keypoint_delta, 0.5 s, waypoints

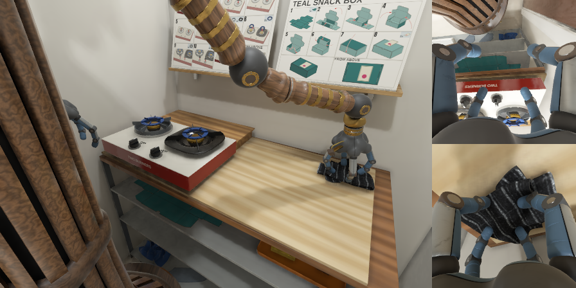R 524 512 729, 18 98 7, 28 -12 95, 78, tips 0 -49 179, 48 0 179, 0 49 179, -49 0 179. L -529 379 711, 9 99 11, -99 10 -10, 120, tips 0 70 179, 69 0 179, 0 -69 179, -69 0 179. Base. Camera 1362, -1 47 88, 100 1 0

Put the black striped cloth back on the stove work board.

R501503501505497517494503479t500510500i491500500m500489500r511500500 L499500500496501500505499499t500500500i500500500m500500500r500500500 B500500500
